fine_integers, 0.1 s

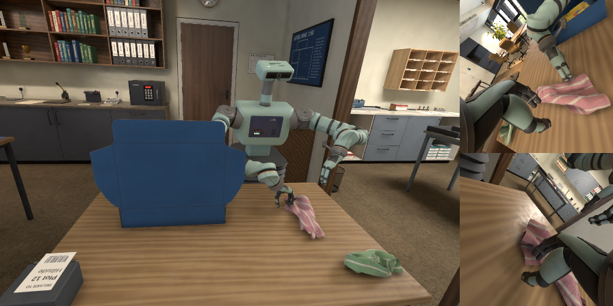R 515 -7 31, -2 6 -100, -17 98 6, 34, tips 13 16 104, 18 63 105, 3 63 105. L 525 159 152, 0 0 -100, -65 76 0, 33, tips 12 -16 105, 18 -61 105, 3 -62 105. Base. Camera 1302 -373 566, -93 14 -35, 13 99 5
51470,-711,3060,2632,-31155,-921,3439,1257,1579,10413,1783,6280,10494,348,6276,10518,52537,15898,15186,-10854,29458,17,3275,1227,-1636,10462,1759,-6141,10512,340,-6202,10529,0,0,0

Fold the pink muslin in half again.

51353,10,2498,2618,-31169,-909,3402,1296,1629,10413,1754,6297,10468,378,6278,10491,52537,15901,15176,-10853,29458,15,3298,1234,-1627,10437,1761,-6186,10543,350,-6183,10455,0,-7,1
